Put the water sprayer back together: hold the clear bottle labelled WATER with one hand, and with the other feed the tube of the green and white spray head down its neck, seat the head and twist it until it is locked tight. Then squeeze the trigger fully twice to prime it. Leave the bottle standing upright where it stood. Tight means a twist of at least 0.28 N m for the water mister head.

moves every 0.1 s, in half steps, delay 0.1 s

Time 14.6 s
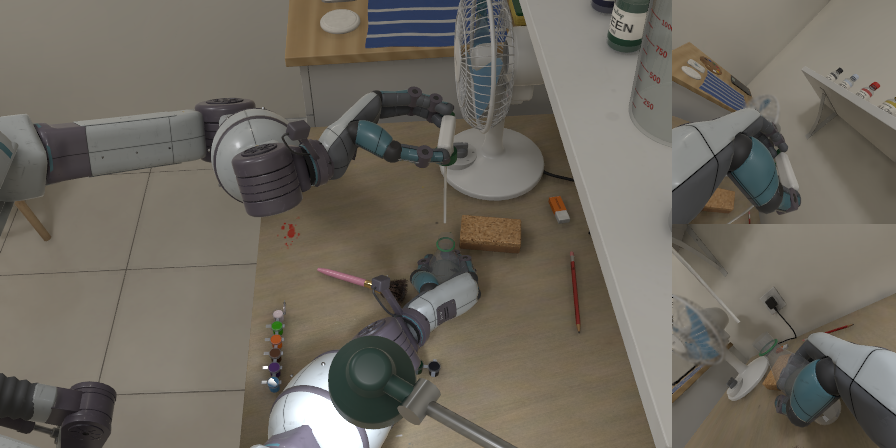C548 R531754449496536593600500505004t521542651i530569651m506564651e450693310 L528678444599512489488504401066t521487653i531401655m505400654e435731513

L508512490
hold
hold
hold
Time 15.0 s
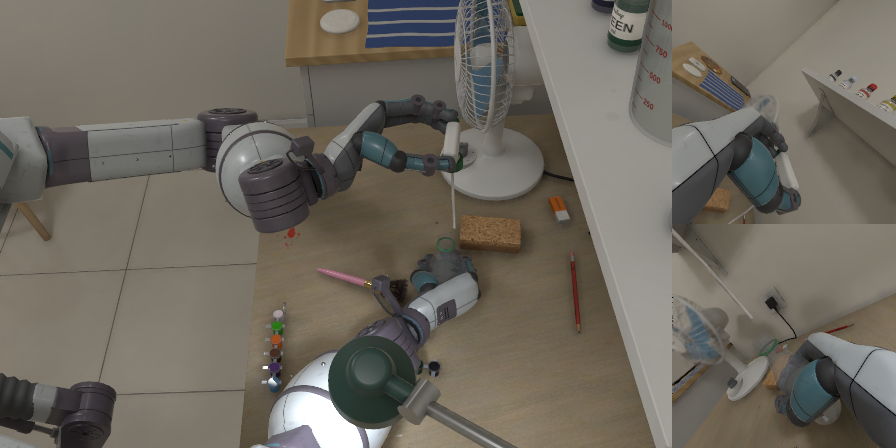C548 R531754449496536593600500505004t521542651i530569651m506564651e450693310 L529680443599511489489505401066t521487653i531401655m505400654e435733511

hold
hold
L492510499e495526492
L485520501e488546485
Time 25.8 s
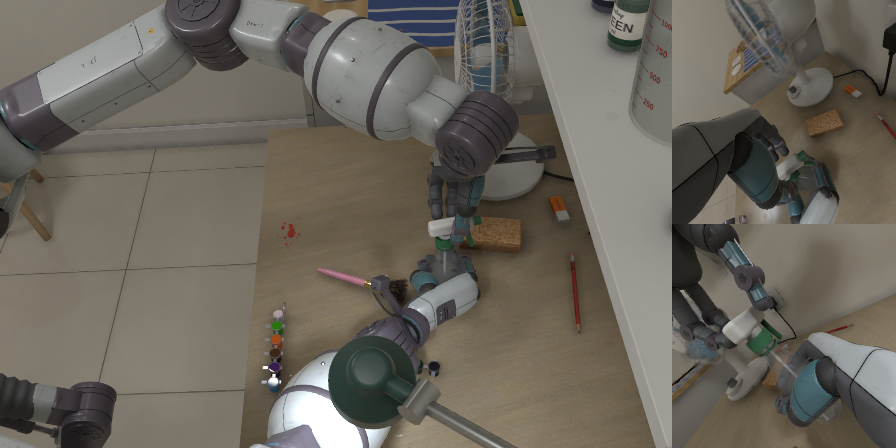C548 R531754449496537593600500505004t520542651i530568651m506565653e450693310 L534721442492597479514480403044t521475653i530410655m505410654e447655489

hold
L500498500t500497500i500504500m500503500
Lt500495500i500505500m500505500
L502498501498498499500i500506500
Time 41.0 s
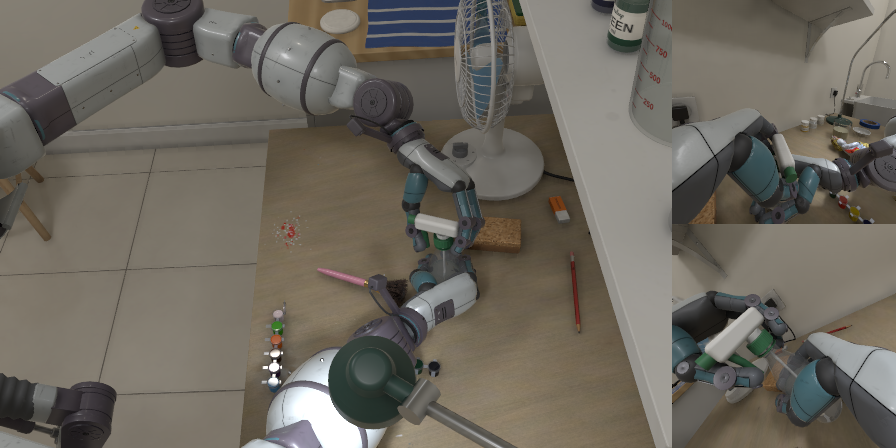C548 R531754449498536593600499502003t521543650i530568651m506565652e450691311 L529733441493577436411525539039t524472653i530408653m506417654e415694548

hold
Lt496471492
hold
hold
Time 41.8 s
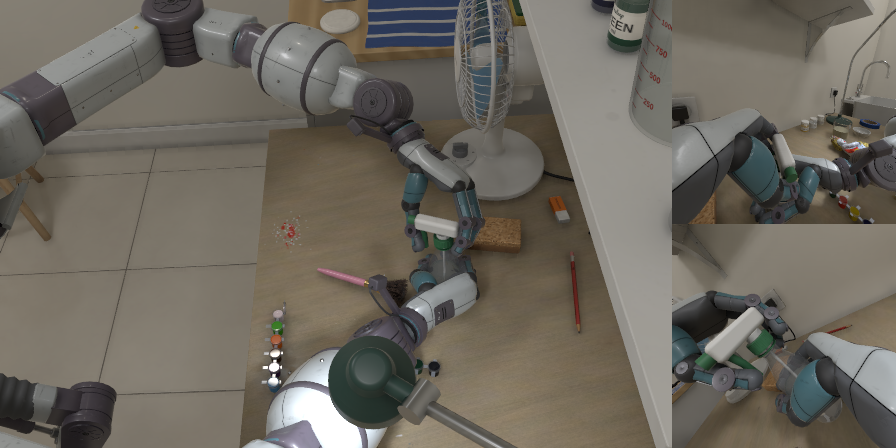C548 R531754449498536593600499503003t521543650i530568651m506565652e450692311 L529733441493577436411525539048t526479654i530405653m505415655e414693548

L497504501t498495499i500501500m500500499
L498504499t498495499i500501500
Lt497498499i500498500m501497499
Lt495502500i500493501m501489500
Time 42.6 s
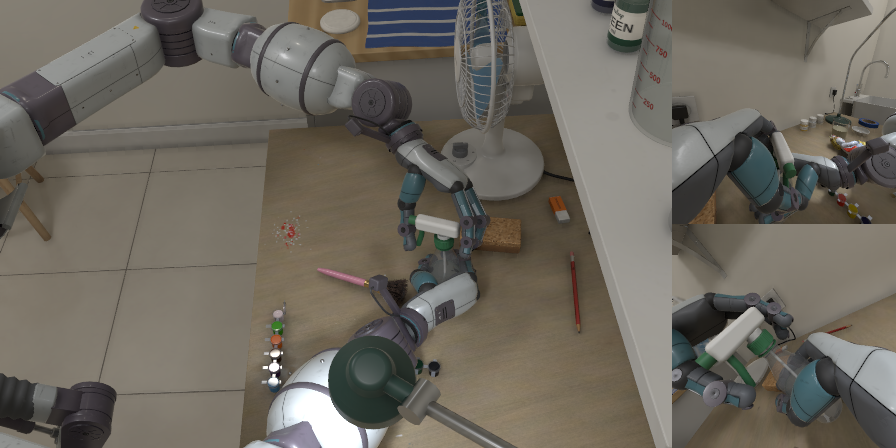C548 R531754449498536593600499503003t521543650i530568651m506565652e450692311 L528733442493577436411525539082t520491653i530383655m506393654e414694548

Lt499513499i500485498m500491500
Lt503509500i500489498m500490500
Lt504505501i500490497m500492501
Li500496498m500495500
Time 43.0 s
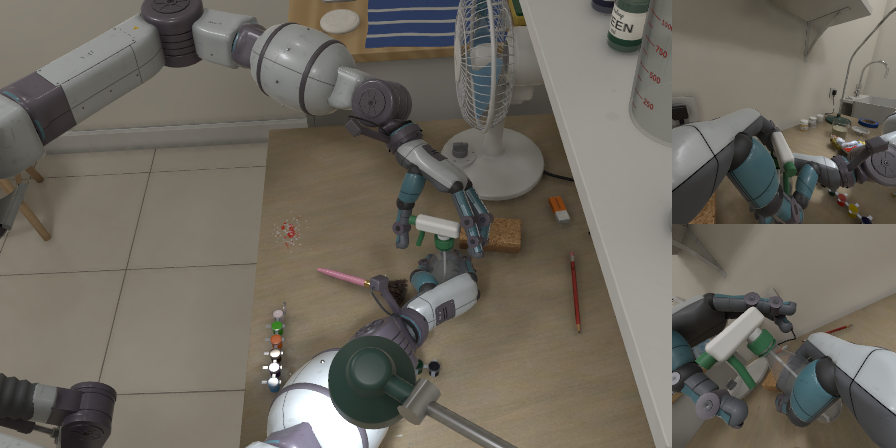C548 R531754449497536593600500503003t521543650i530568651m506565652e450692310 L528733442493577436412525540111t520504653i530366652m506381655e414694549

L501494504i500500499
Rt504523493 L502484511i500505502
L506470524i500508503
L509456535i500508503e488482509
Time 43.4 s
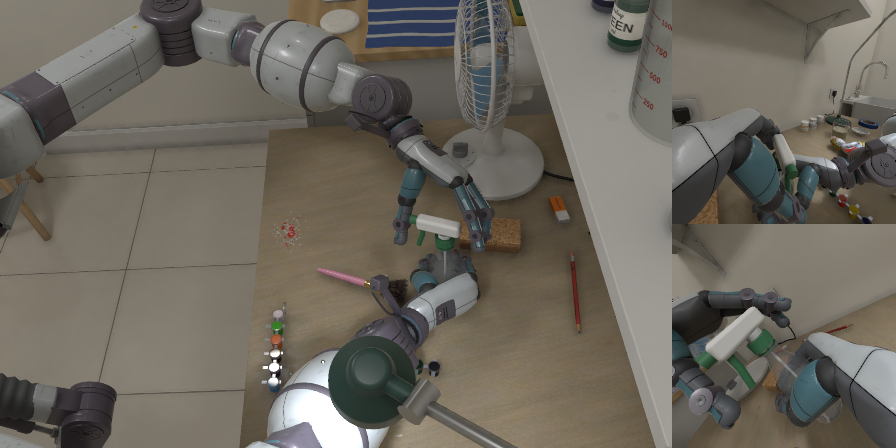C548 R531754449497536593600500503003t521543651i530568651m506565652e450692310 L529730444493577436412525540111t521505653i530369653m506379654e413693549

L508446543i500507502e488478509
L505438546501500498500i500504501e485478512
R502494501500502500500 L496434547502500494500i500503500e477478517
R505486498501504498500 L487434548505500491500i500503500e468480523
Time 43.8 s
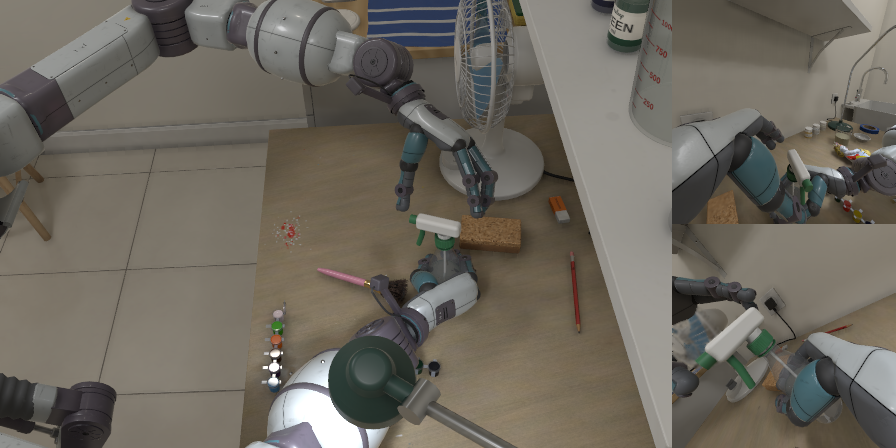C548 R531754449497536593600500503004t521542651i530568651m506565652e450691311 L529717454495577437412526540107t521505654i530376655m506379654e410689552

R516482497501506498500 L475432546507500488500i500503500e461474526
R525488494500506500500 L464438540508500484500
R539484493500508500500 L462442535509500482500
R548492490502508501500 L466454530507502486500
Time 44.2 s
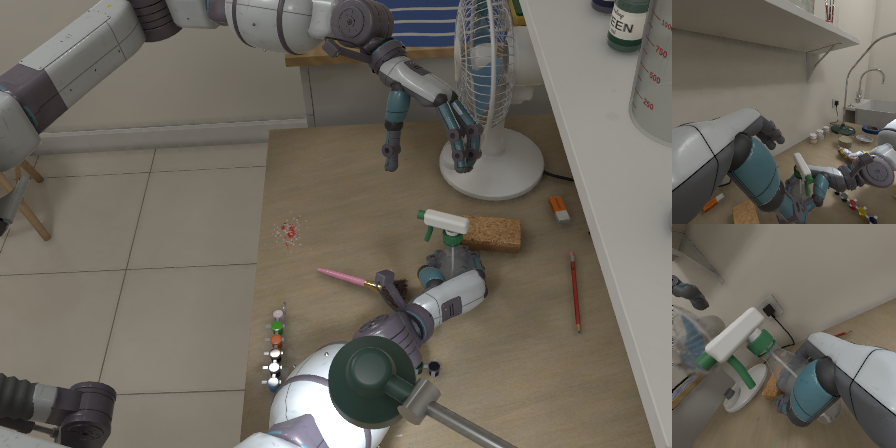C548 R537751448502535593600500498004t520542651i530568651m506565652e451689313 L523703463504581442416534541106t521505654i530379655m506379654e400684558

R559492489502508501500 L475464523506502489500
R562500488501510503500 L484478515503500492500
R564498489502512501500 L489486507501500496500
R565498490502512501500 L495494502
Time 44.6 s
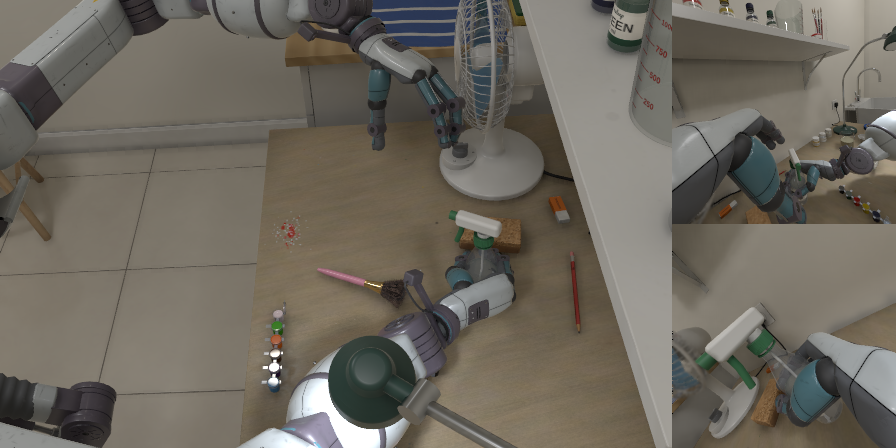C548 R550750446508534594600501491004t520542651i530568651m506565652e452692316 L519698467509582444418538542106t521505654i530379655m506379654e395683561

R564500489502510501500
R559504489501510503500
R555506490502510501500 L500500500
R548504492500508500500
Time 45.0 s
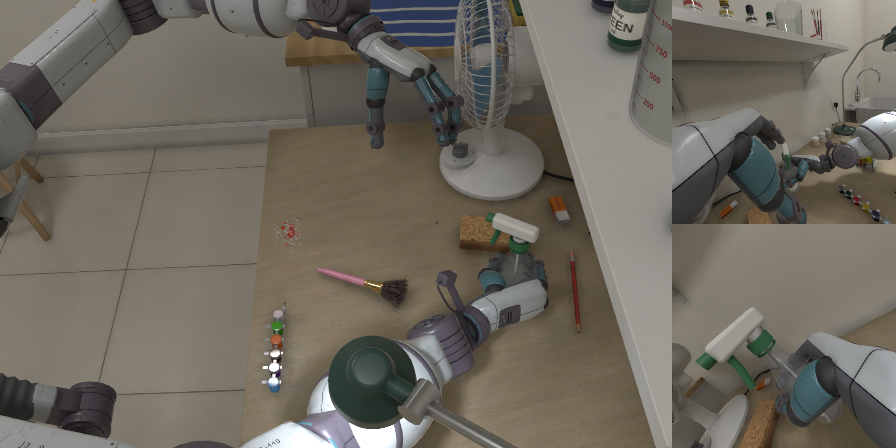C548 R564751443514532594599502485004t520542651i530568651m506565652e453698322 L519698467509582444418538543106t521505654i530379655m506379654e395683561

R534508493500506500500
R523506496500506500500
R511512498
R504510499
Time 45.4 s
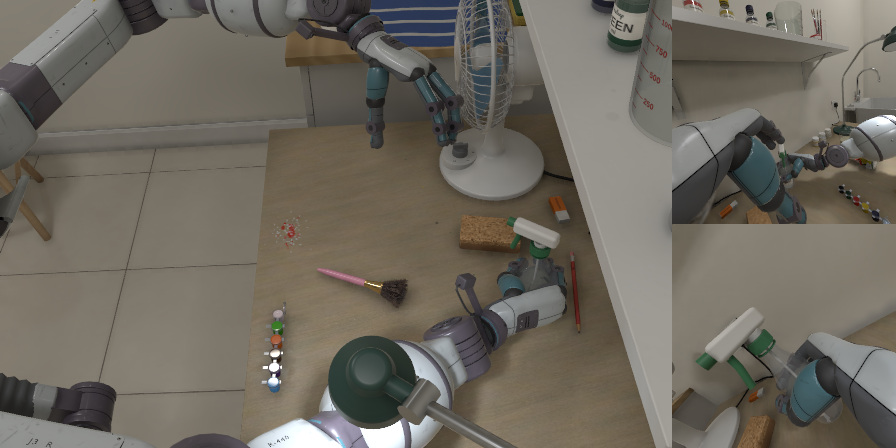C548 R570753442517532593598503482004t520542651i530568651m506565652e454701325 L519698467509582444418538543106t521505654i530379655m506379654e395683561

R500510500
hold
hold
hold
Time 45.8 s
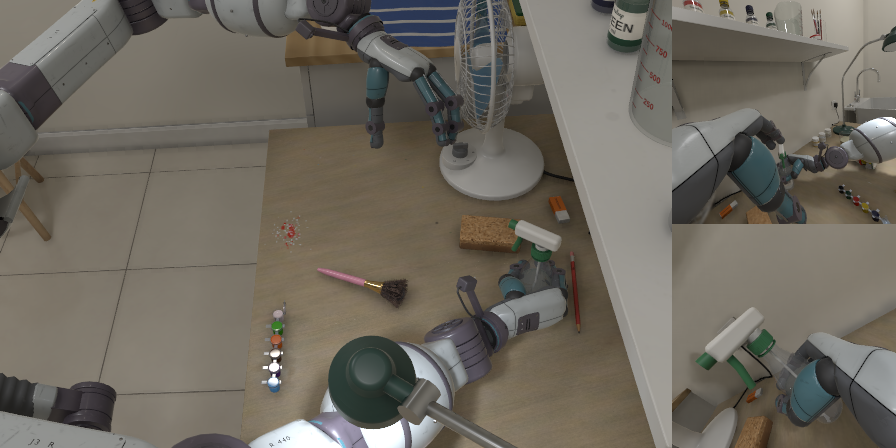C548 R570754442517532593598503481004t521542651i530568651m506565652e454702326 L519697467509582444418538543106t521505654i530379655m506379654e395683561

hold
hold
R499500502
hold
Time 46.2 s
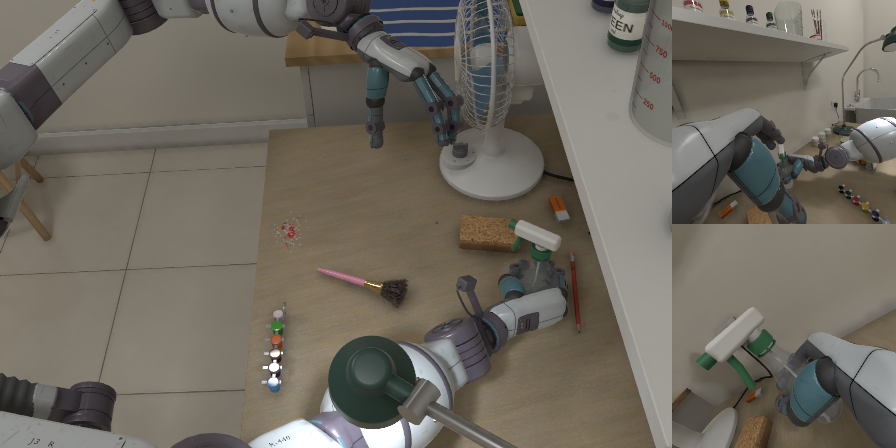C548 R570754442517532593598503481004t521542651i530568651m506565652e454702326 L519698467509582444418538543106t521505654i530379655m506379654e395683561

hold
hold
Rt502511497i500494498m500498499
Rt500499500i500501500m500499500
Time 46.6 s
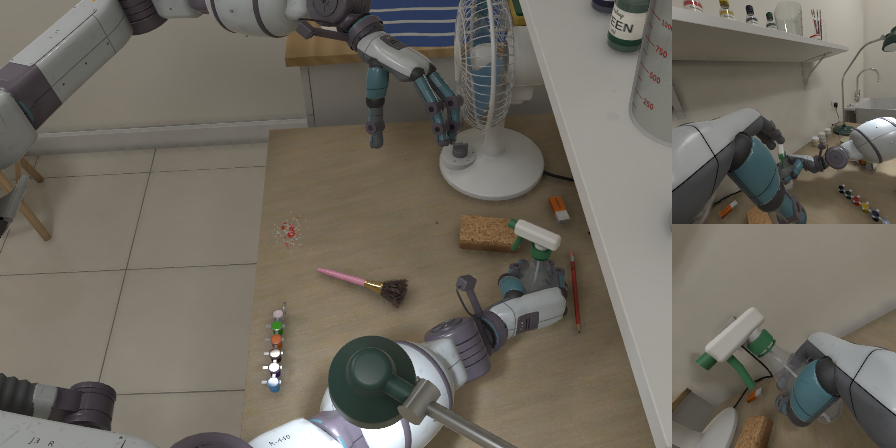C548 R570754442517532593598503481004t521542651i530568651m506565652e454702326 L519698467509582444418538543106t521505654i530379655m506379654e395683561

Rm500501500
R500502500
Rt501502500i500499500m500501500
Rt501501500i500501500m500502500
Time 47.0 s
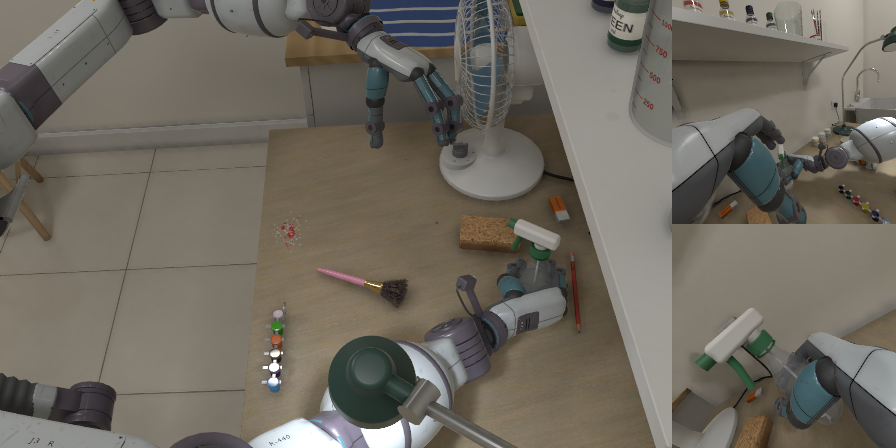C548 R570754442517532593598503481010t520538651i530571652m506566653e454702326 L519697467509582444418538543106t521505654i530379655m506379654e395683561

Rt501497500i500505501m500507500
Rt501491501i500514502m500513500
Rt501485501i499521502m500518501
Rt500484501i499523501m500518501
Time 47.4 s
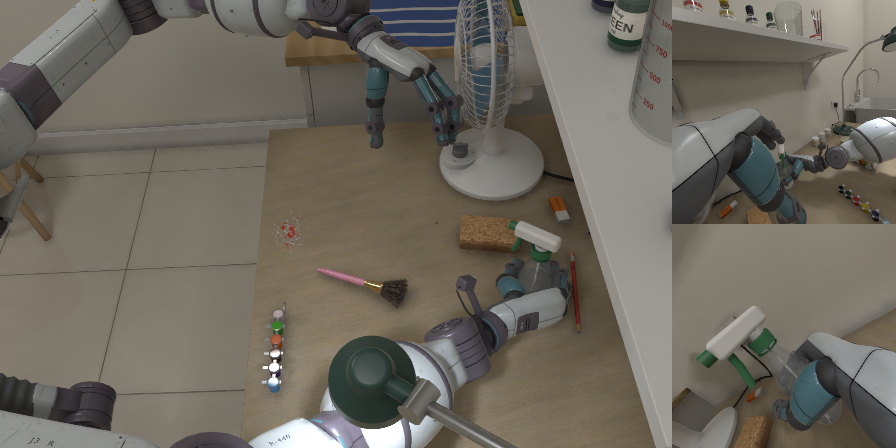C548 R569755442517532593598503481032t521529652i530585654m506579653e454702326 L519698467509582444418538543106t521505654i530379655m506379654e395683561

Rt500487501i500515501m500517502
Rt500489501i500510501m500515501
Rt500490500i500508500m500513500
Rt500489500i500509500m500512500
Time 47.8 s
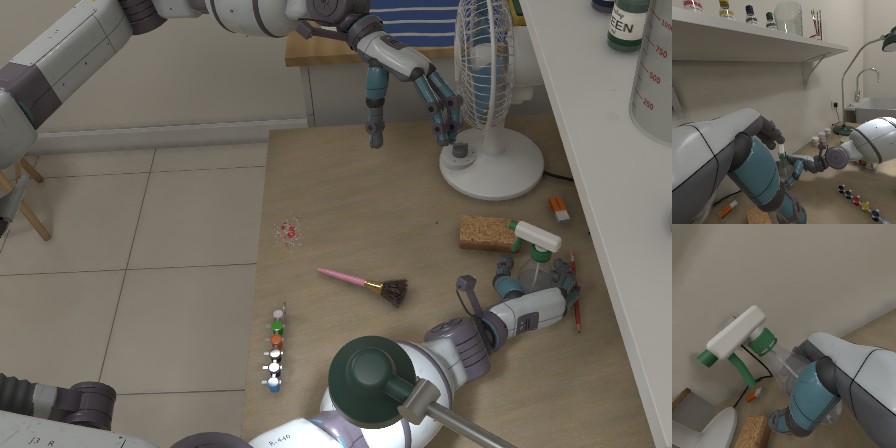C548 R570754442517532593598503481067t521513653i530602655m506600655e454702326 L519697467509582444418538543106t521505654i530379655m506379654e395683561

Rt500489500i500510500m500511500
Rt500489500i500511500m500511500
Rt500489500i500511500m500511500
Rt500489500i500511500m500511500
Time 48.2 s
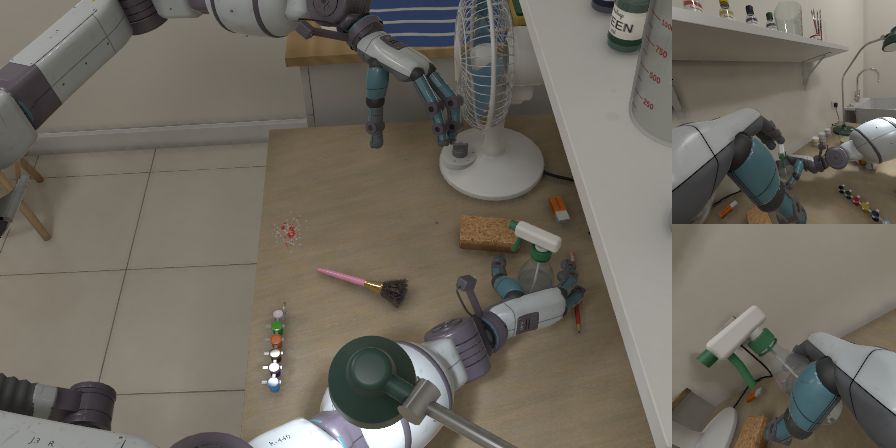C548 R570754442517532593598503481095t521500653i530616655m506614655e454702326 L519697467509582444418538543106t521505654i530379655m506379654e395683561

Rt500491500i500508500m500509500
Rm500506500
Rt501500500i499500500
Ri500499500
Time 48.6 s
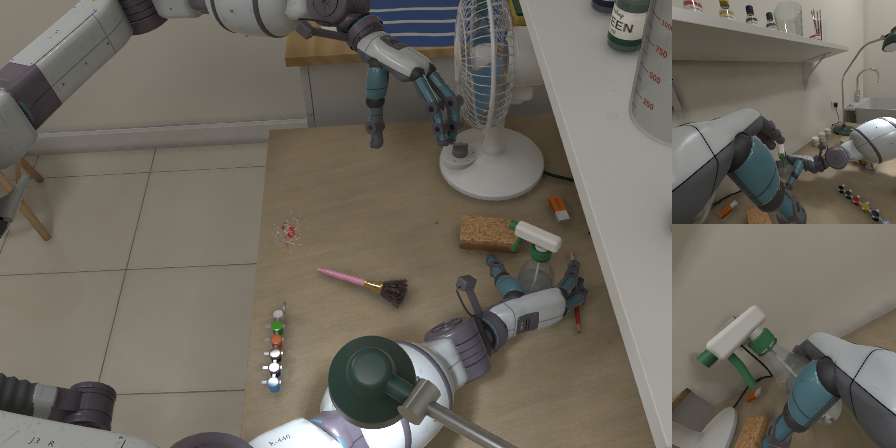C548 R570754442517532593598503481112t521491653i530624655m505623655e454702326 L519697467509582444418538543106t521505654i530379655m506379654e395683561

hold
hold
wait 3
R499500497
hold
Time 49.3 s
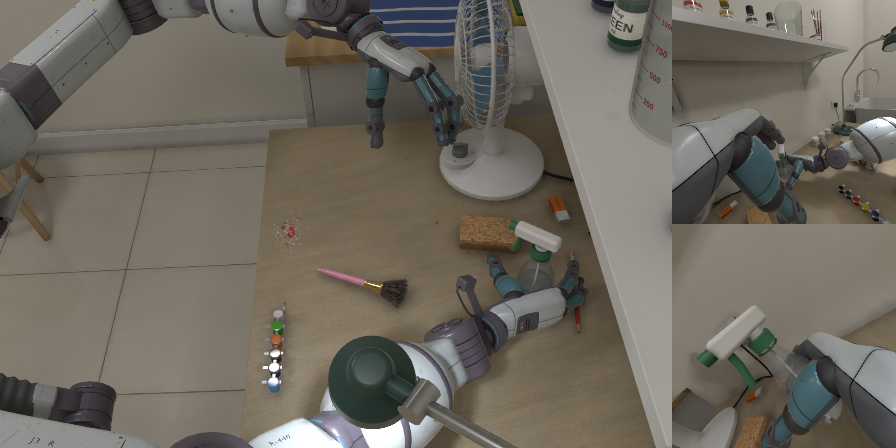C548 R569754442517532593598503481110t522492653i530623655m505623655e454702326 L519698467509582444418538543106t521505654i530379655m506379654e395683561

hold
R500500500
hold
R501500498
R499500497
R499500497
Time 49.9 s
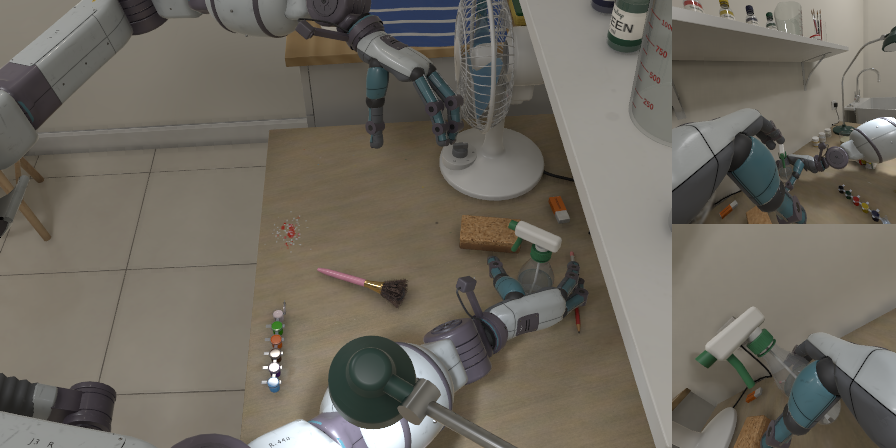C548 R569754442517532593598503481110t522492653i530623655m505623655e454702325 L519697467509582444418538543106t521505654i530379655m506379654e395683561

hold
R501500498
hold
hold
R498500499
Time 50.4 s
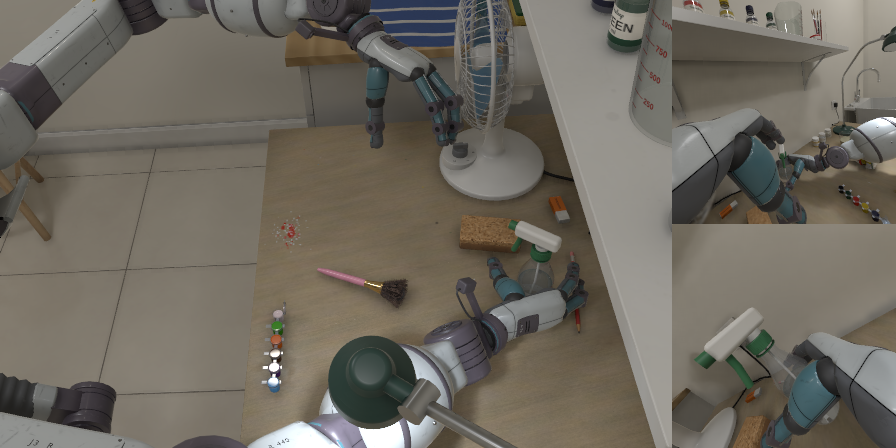C548 R569754441517532593598503481110t522492653i530623655m505623655e454702325 L519697467509582444418538543106t521505654i530379655m506379654e395683561

R499500497
hold
R499498496
R499496491
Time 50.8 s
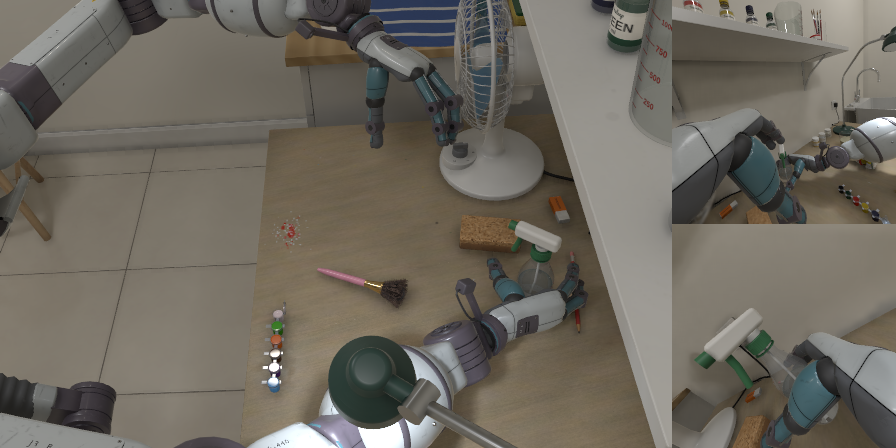C548 R569754441517532593598503481110t522492653i530623655m505623655e454702324 L519698467509582444418538543106t521505654i530379655m506379654e395683561

R499488480497500501500
R495478466493500502500
R492466450491500501500
R488458438489500502500
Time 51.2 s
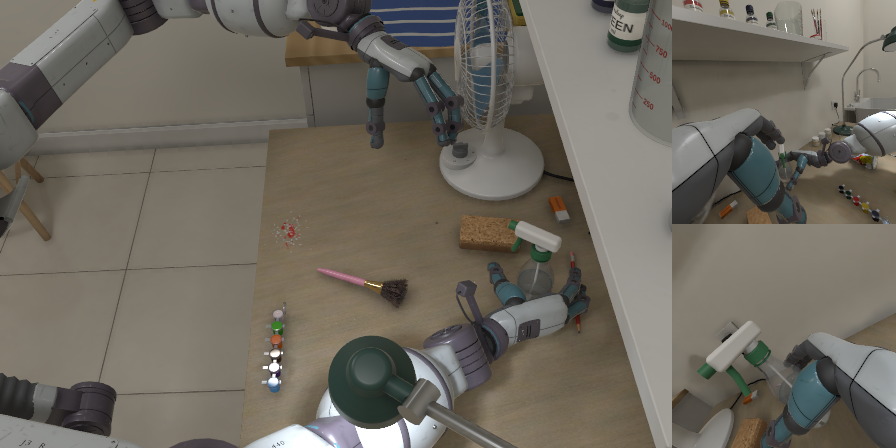C548 R568750434517536592598503481111t522492653i530623655m505623655e453692319 L519698467509582444418538543106t521505654i530379655m506379654e395683561

R487454431487500502500
R489452430487500502500
R490458435488498504500
R492464446488498504500
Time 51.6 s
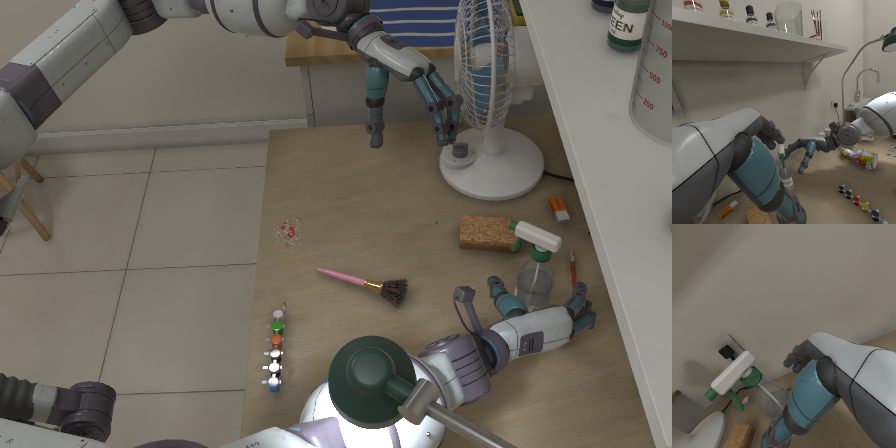C548 R565741419516544588598502481111t522492653i530623655m505623655e449674311 L519697467509582444418538543106t521505654i530379655m506379654e395683561

R493472459
R495480473494500500500
R498490482496500501500
hold
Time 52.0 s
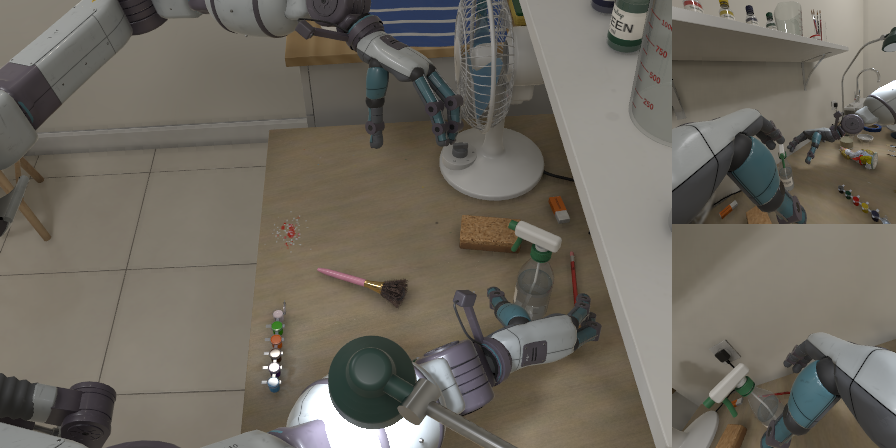C548 R564736412516548586598502480111t522492653i530623655m505623655e446666308 L519697467509582444418538543106t521505654i530379655m506379654e395683561

hold
hold
hold
hold
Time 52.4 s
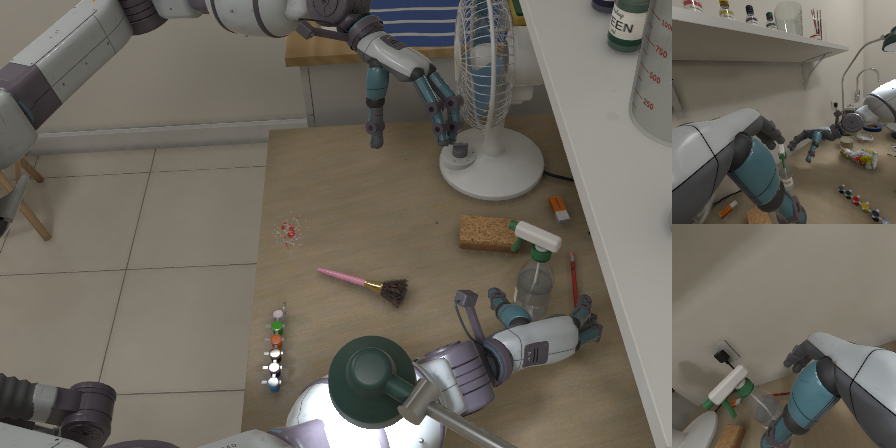C548 R564736412516548586598503480111t522492653i530623655m505623655e446666308 L519697467509582444418538543106t521505654i530379655m506379654e395683561

hold
hold
hold
hold
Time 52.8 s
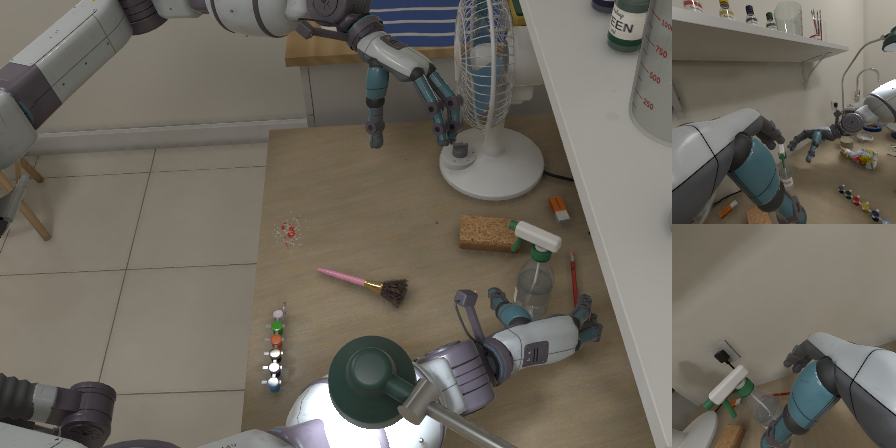C548 R564736412516548586598502481111t522492653i530623655m505623655e446666308 L519697467509582444418538543106t521505654i530379655m506379654e395683561

done
